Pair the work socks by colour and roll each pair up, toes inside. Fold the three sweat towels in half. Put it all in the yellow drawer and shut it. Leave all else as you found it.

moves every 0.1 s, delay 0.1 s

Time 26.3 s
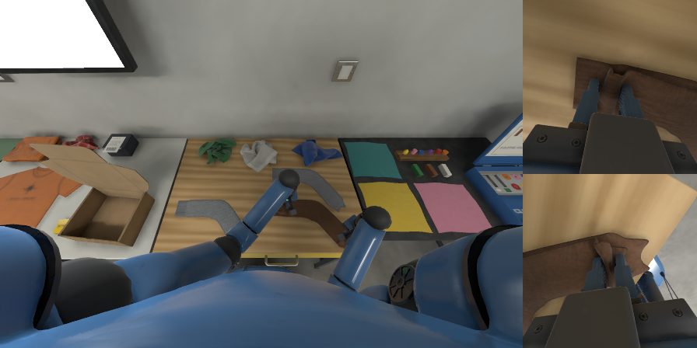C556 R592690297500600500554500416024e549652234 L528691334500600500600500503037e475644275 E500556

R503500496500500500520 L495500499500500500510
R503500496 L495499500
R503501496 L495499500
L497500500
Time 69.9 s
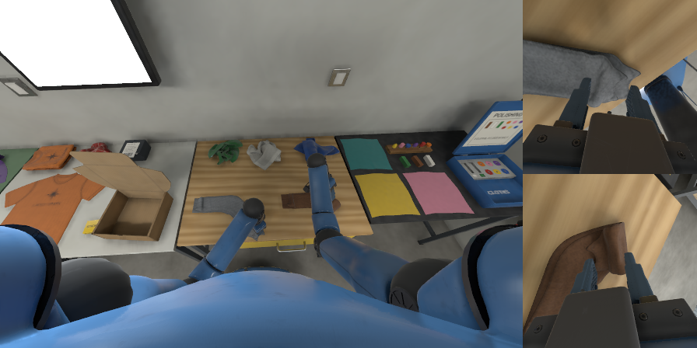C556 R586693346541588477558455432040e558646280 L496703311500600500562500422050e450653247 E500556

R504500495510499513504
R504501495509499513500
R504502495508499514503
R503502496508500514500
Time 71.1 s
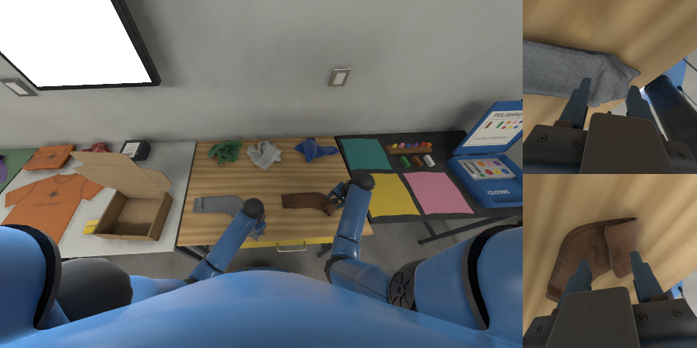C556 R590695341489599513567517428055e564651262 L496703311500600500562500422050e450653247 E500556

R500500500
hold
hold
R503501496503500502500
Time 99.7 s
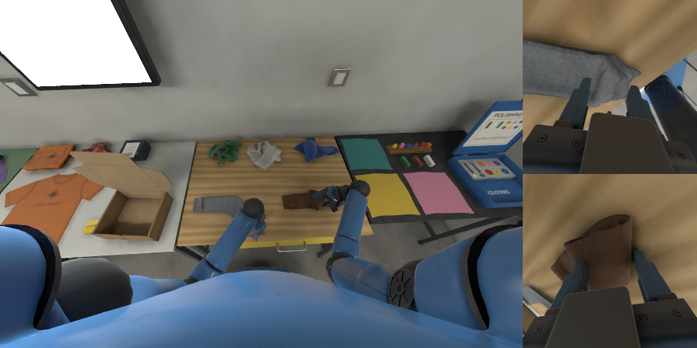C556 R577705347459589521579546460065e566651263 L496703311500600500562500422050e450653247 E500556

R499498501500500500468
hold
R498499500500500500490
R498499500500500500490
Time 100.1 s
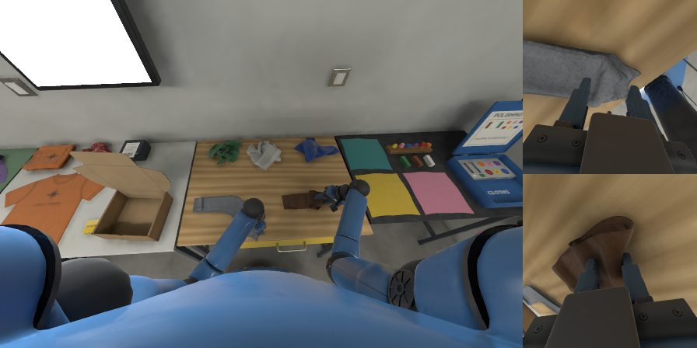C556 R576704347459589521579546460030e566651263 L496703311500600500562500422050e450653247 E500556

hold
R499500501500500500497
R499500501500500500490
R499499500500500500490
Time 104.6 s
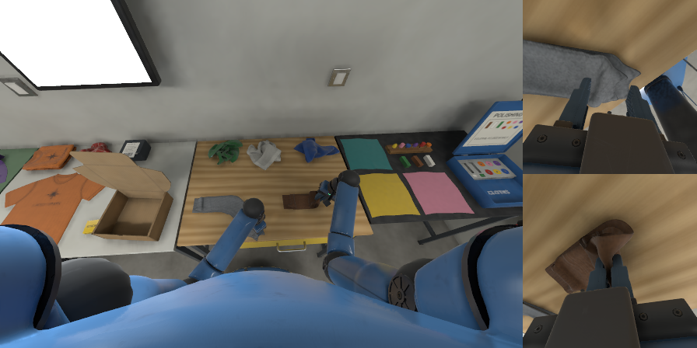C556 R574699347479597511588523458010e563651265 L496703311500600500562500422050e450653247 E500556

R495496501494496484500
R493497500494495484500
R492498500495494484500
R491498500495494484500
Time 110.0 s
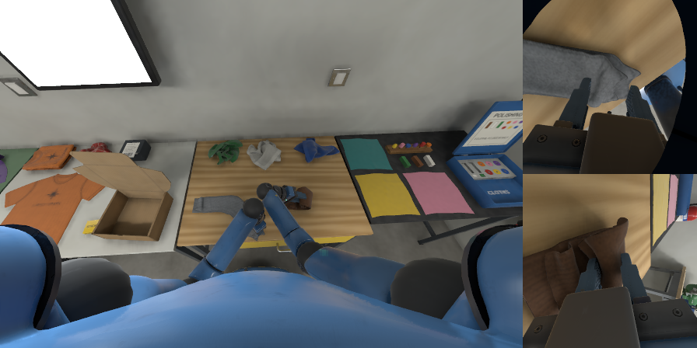C556 R555699348582556513556417506030e543648271 L496703311500600500562500422050e450653247 E500556

R486487498500498515506
R493488499499499517500
R500489500498501517511
R505491500498502516500
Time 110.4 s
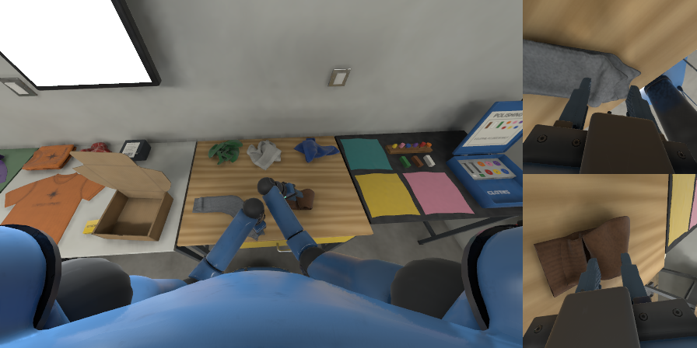C556 R550694348567572514572431507031e546650268 L496703311500600500562500422050e450653247 E500556

R507492501498502516505
R508494501497502517500
R508495501497501517505
R508497500497501516500
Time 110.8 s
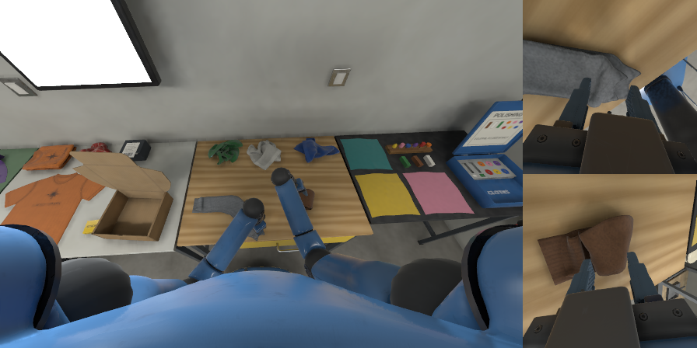C556 R552691348547588510588452507047e549650267 L496703311500600500562500422050e450653247 E500556

R507500500497501516504
R506501500497501517500
R505501501497501517505
R505502501497501516500
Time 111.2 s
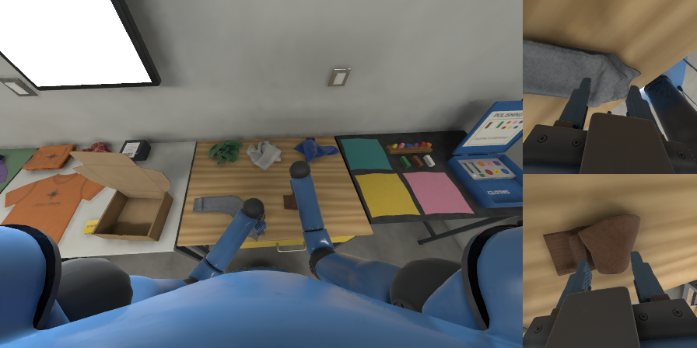C556 R555690348519598505598480507060e554650268 L496703311500600500562500422050e450653247 E500556

R506503500497501516505
R506504500498501517500
R505504501498501516500
R504504501498501512500
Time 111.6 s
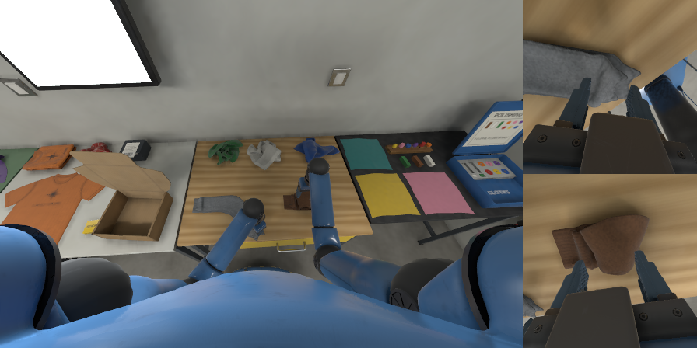C556 R558692348497600501600503506066e557650269 L496703311500600500562500422050e450653247 E500556

R503503500498500508500
R502502500499500505500
R500500500500500502503
hold
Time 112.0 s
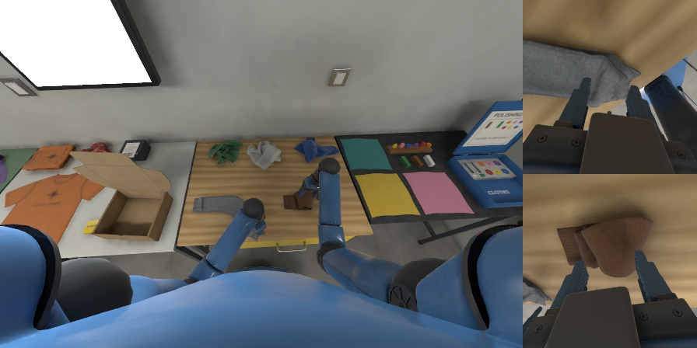C556 R559693348483598498598517506066e560649271 L496703311500600500562500422050e450653247 E500556

R500500499
hold
hold
hold
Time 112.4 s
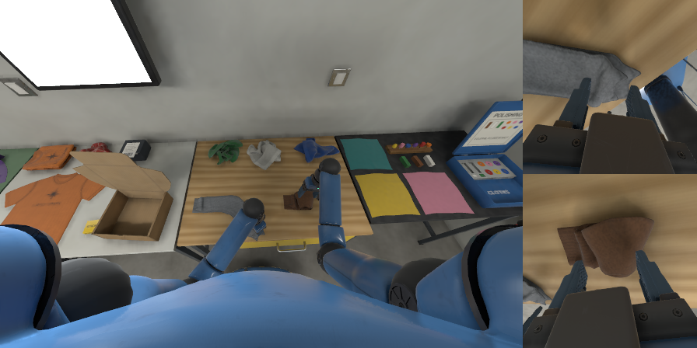C556 R559693348483598499598518506069e560649271 L496703311500600500562500422050e450653247 E500556

L501502500501500501497
L502505499
L503508498502500502500
L502510498503500502500
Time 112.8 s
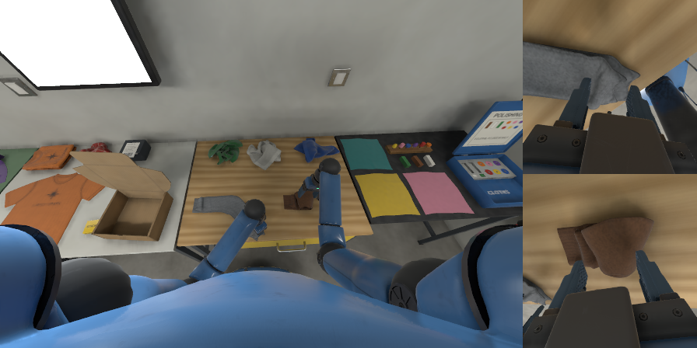C556 R559693348483598499598517506069e560649271 L497705311499600501562502422049e450653247 E500556

L501509499502500501492
L501507500501500501500
L500506500
L500505500
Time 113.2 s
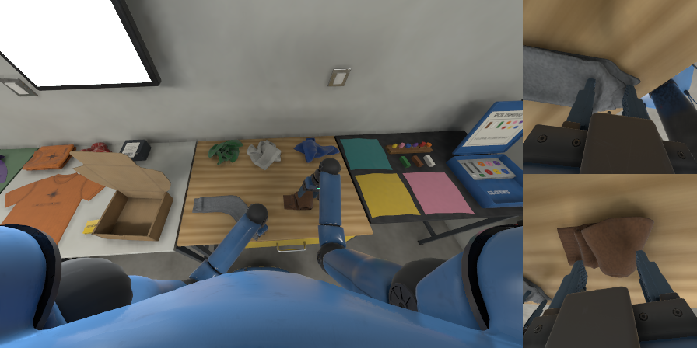C556 R559693348483598499598517506069e560649271 L497709311496600504562505422039e449653246 E500556

L500503500
hold
L500502500
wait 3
L499502500500500500493
L498502501500500500490
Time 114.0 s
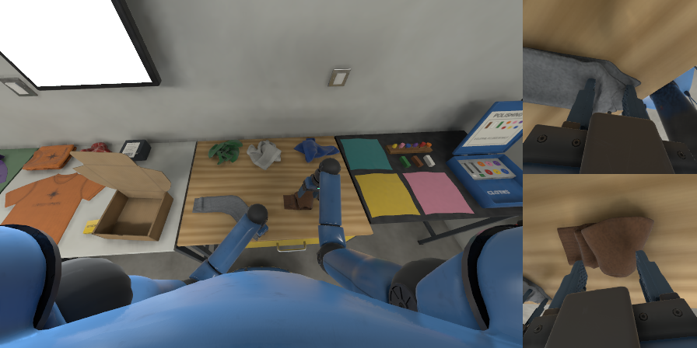C556 R559693348483598499598517506069e560650271 L497709311496600504562505422039e449653246 E500556

L498501502
L498501502500500500490
L498501502500500500490
L498501501500500500495
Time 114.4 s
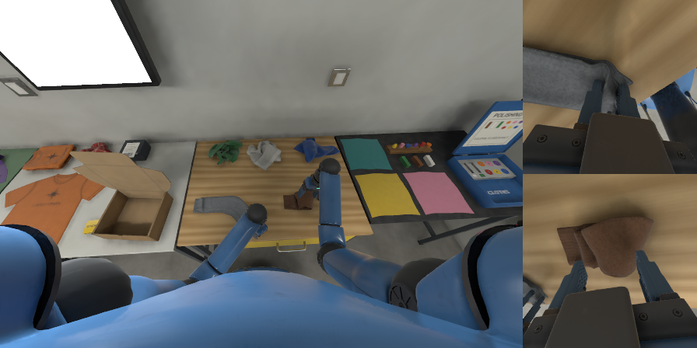C556 R559693348483598499598517506069e560650271 L497709312497600504562505422020e449653246 E500556

L498501501
L498501502500500500494
L498501502
L498501501499500500496
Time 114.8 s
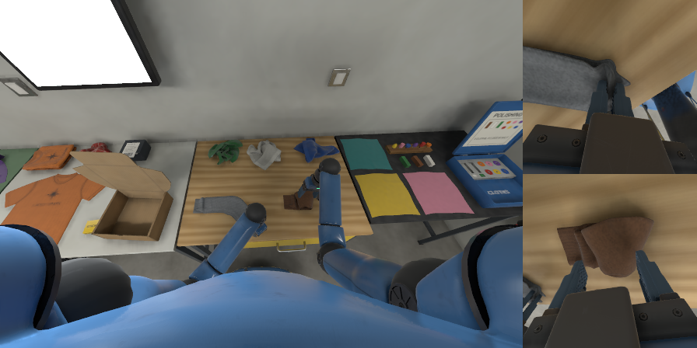C556 R559693348483598499598517506069e560649271 L496709312497600504562505422011e449653247 E500556

L498501502
L498501502
L498501502
L498501502
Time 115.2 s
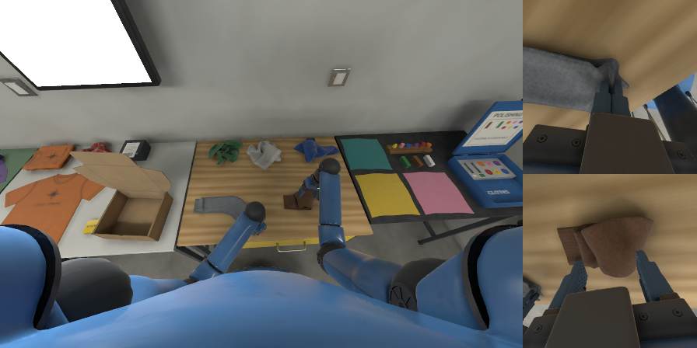C556 R559693348483598499598517506069e560649271 L496709313497600504562505422006e450653247 E500556

hold
hold
L499501500
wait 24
L499499500498500498500
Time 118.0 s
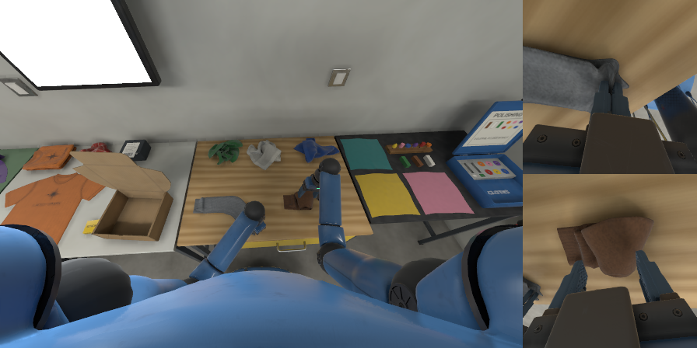C556 R559693348483598499598517506069e560649271 L495709313497600504562505422006e450653247 E500556

L499495501496500495500
L499492501493500492500
L499490502491500490500
L499490502490500489500
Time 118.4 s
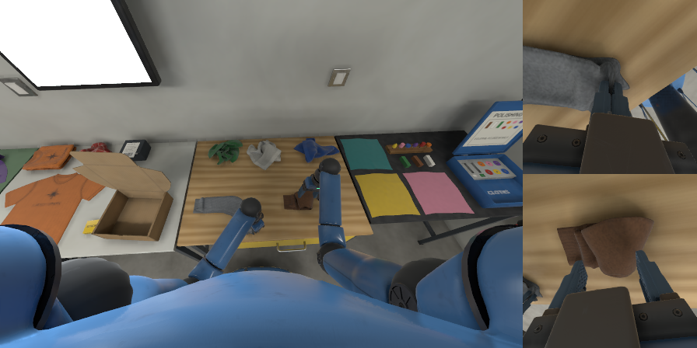C556 R559693348483598499598517506069e560649271 L495707314504600497562495422005e450653248 E500556

L498492502489499488500
L497495503490499488500
L497496504490498489500
L497497504490498489500
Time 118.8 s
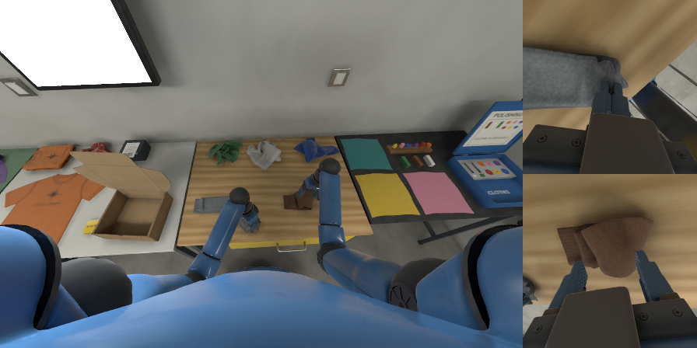C556 R559693348483598499598517506069e560650271 L494704315522596482560472425005e451653251 E500556

L496497505491498488500
L495497506491498488500
L494498506490498489500
L494499507490498489500
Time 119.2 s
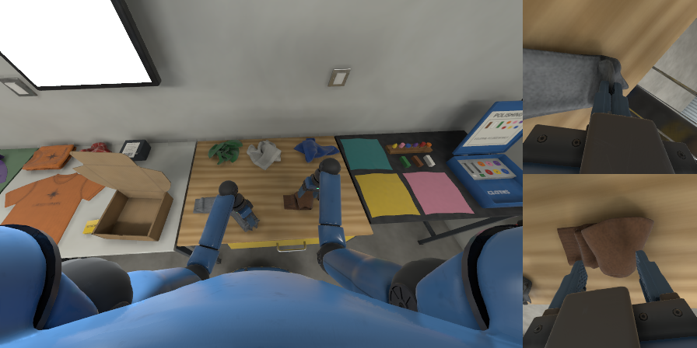C556 R559693348483598499598517506069e560650271 L492703317539587469555451432005e451653257 E500556

L494500508490498489500
L493503509489498490500
L493507510490498490500
L494507508492498492500
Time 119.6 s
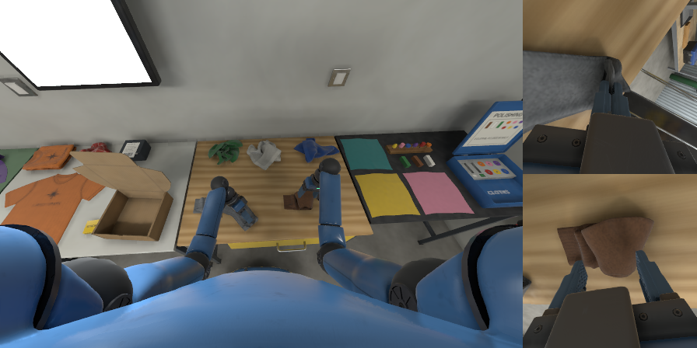C556 R559693348483598499598517506069e560650271 L489703321555571456546430445005e450650269 E500556

L495505505494499495500
hold
hold
L500500500
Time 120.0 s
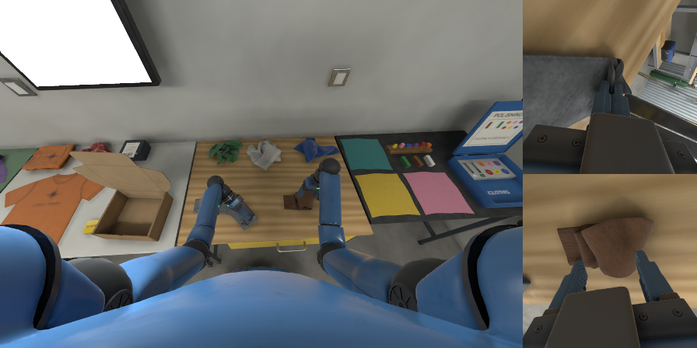C556 R559693348483598499598517506069e560649271 L487705323560563452542423451005e450649273 E500556

L500500500500499500500
hold
L500500500500500500500
L500500500500500500506
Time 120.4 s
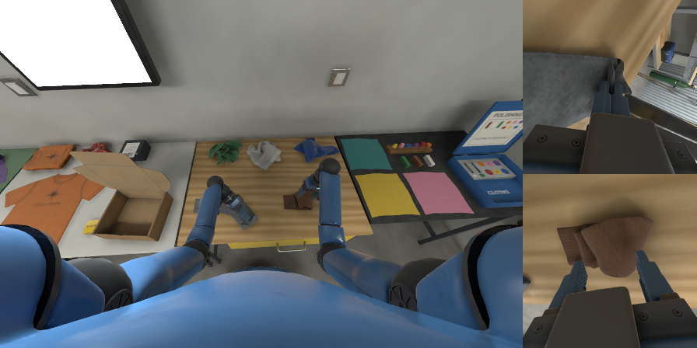C556 R559693348483598499598517506069e560649271 L487705323561564452542423452005e450649273 E500556

L500499499
L501498499500500500512
L501497499
L501497498500500500517
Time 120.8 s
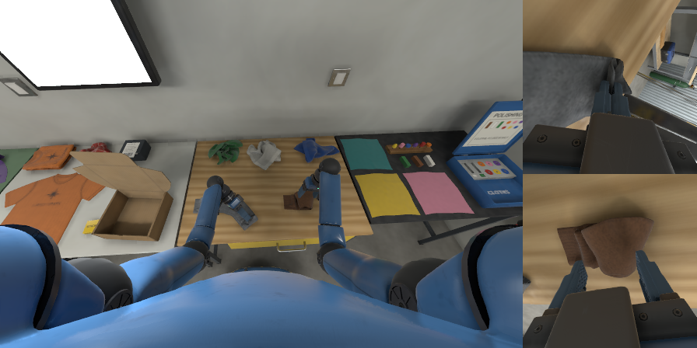C556 R559693348483598499598517506069e560649271 L488705323561564452542423452010e450649273 E500556

L502498498
L501497499501500500500
L497495503503500502500
L493494507506499504500
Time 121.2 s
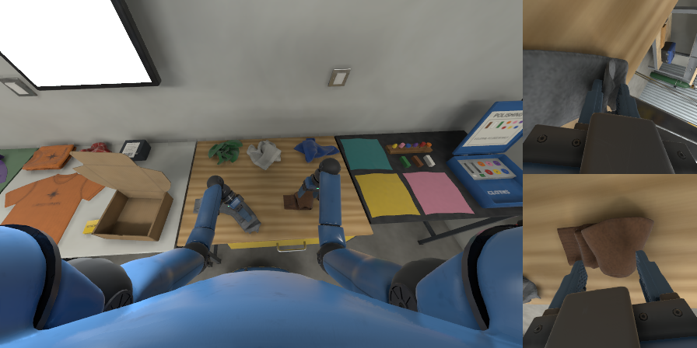C556 R559693348483598499598517506069e560649271 L488704323561564453543424451022e450649272 E500556

L490491511509498505500
L490489512512498507503
L494489508513499509500
L498490501512500510505
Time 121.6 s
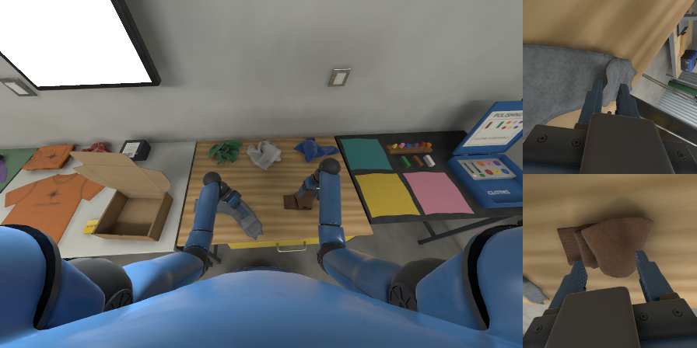C556 R559693348483598499598517506069e560649271 L484699327555576466551437441022e449650268 E500556

L501491498511501510500
L503492496511501511503
L505494495511501511500
L505495495511502511503
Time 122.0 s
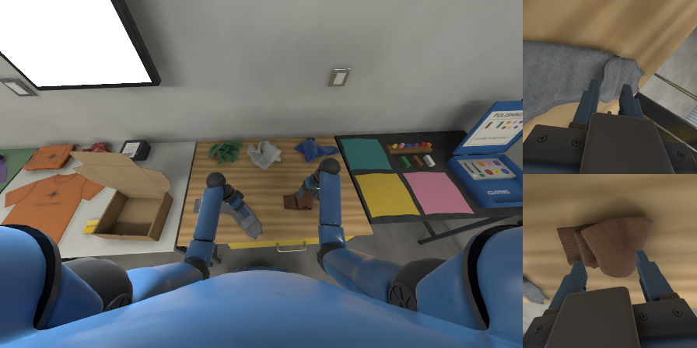C556 R559693348483598499598517506069e560649271 L485696326541589480559458431030e450652260 E500556

L504496495510502511500
L504499495510501511503
L503501496509501512500
L503501496508501513500
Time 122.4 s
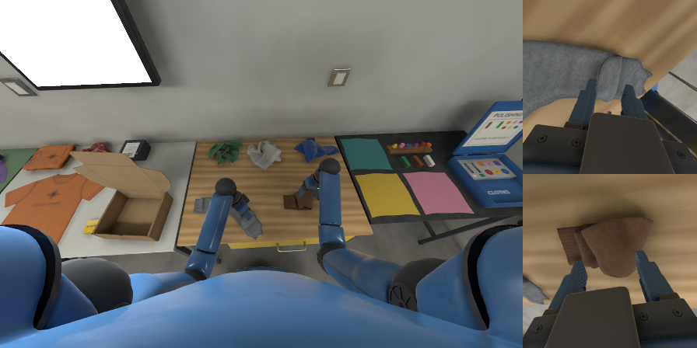C556 R559693348483598499598517506069e560649271 L486695324524597494562480424036e451653253 E500556

L503502496507501514500
L503503497507501514505
L503504497508501514500
L503505496507501513500
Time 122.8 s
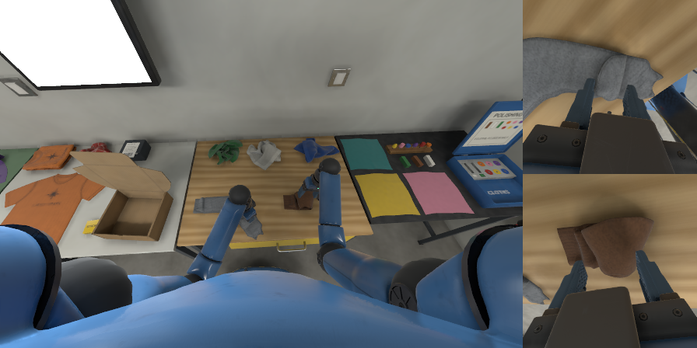C556 R559693348483598499598517506069e560649271 L488696323503600506563503422041e451653250 E500556

L502504497505500510500
L501503498504500507500
L501502499
hold
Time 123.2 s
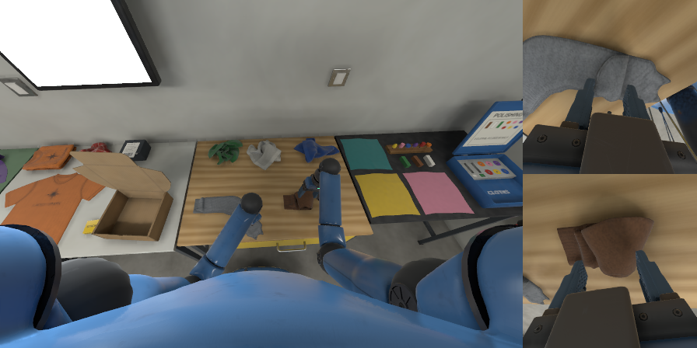C556 R559693348483598499598517506069e560649271 L489697322489598513561517423041e451653249 E500556

hold
hold
L505503493498500499500
L510507486496500497494
L513511481494500495500
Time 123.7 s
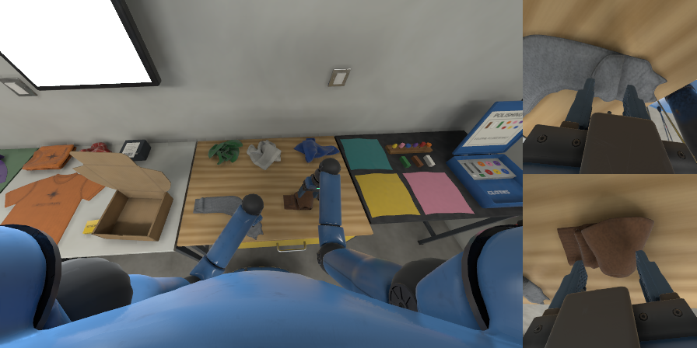C556 R559693348483598499598517506069e560649271 L490699320490599511561515423041e451653248 E500556

L514513479492500494490
L512513483493500494500
L508513489495500495500
L504513494
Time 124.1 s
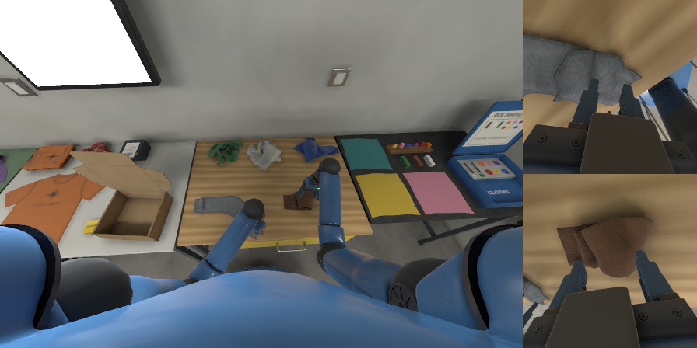C556 R559693348483598499598517506069e560649271 L496704312498600501562502422031e450653247 E500556

L502511497
L501509499
L500507499
L500504500
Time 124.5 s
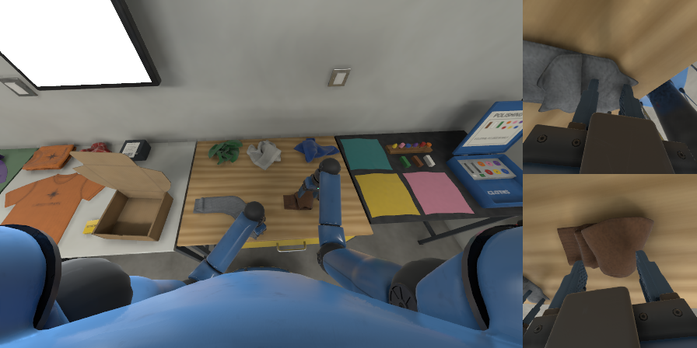C556 R559693348483598499598517506069e560649271 L496709311500600500562500422031e449653246 E500556

L500502500
hold
hold
L499502501499500500490
L498502502499500500490
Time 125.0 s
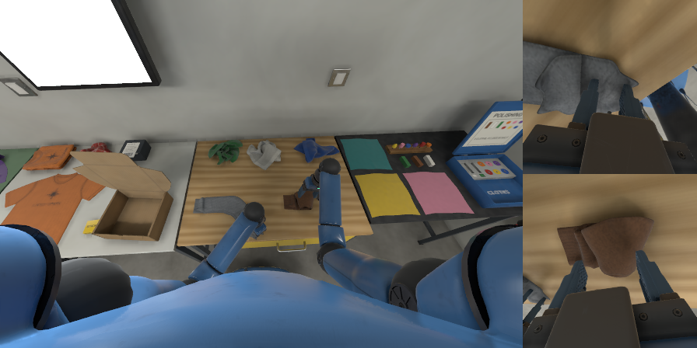C556 R559693348483598499598517506069e560650271 L496710311500600500562500422031e449653246 E500556

L498502502500500500490
L497502502
L497502503
L498502502499500500490
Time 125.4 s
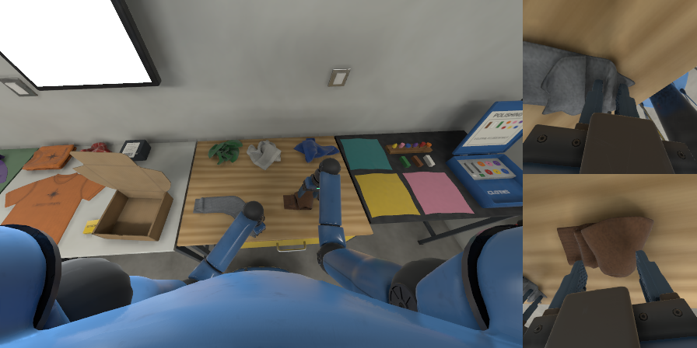C556 R559693348483598499598517506069e560650271 L496710312500600500562500422021e449653247 E500556

L497502502500500500490
L497502502500500500494
L497502502500500500495
L498502502
